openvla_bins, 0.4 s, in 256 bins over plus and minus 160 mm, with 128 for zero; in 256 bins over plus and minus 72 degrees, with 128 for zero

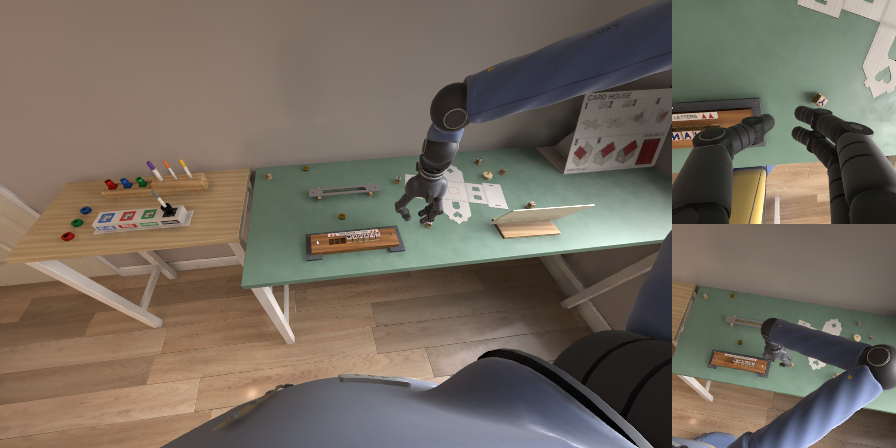R 255 -26 786, 5 58 81, 100 -3 -4, 24, tips 0 -24 177, 15 23 178, -15 22 178. Base. Camera 1484, 0 -62 -78

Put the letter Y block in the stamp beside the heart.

172 129 144 124 97 88 41 128 128 128 128 128 128 128 128 128 128 128 128
